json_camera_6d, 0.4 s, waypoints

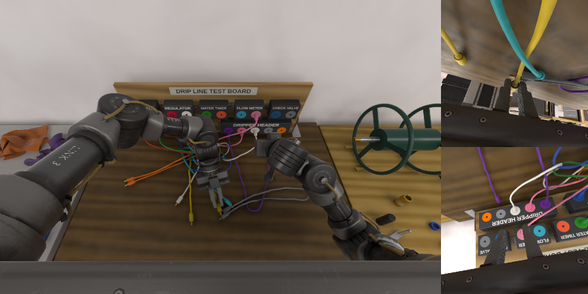R 158 -16 656, 0 -19 98, -100 1 0, 29. L -10 204 688, 20 96 20, 96 -23 17, 14. Base. Head 0 54. Camera 724, 0 -58 -81
{"right": {"position": [0.158, -0.016, 0.656], "rotation": [0.010, 0.981, 0.192, -1.000, 0.010, -0.001], "gripper": 0.029}, "left": {"position": [-0.010, 0.204, 0.688], "rotation": [-0.206, -0.157, 0.966, 0.959, -0.230, 0.167], "gripper": 0.014}, "base": [0.000, 0.000, 0.000], "head": [-0.001, 0.948]}

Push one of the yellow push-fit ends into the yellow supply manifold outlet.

{"right": {"position": [0.157, -0.016, 0.656], "rotation": [0.011, 0.981, 0.192, -1.000, 0.011, 0.001], "gripper": 0.029}, "left": {"position": [-0.003, 0.134, 0.647], "rotation": [-0.417, -0.099, 0.903, 0.827, -0.453, 0.333], "gripper": 0.000}, "base": [0.000, 0.000, 0.000], "head": [-0.001, 0.947]}
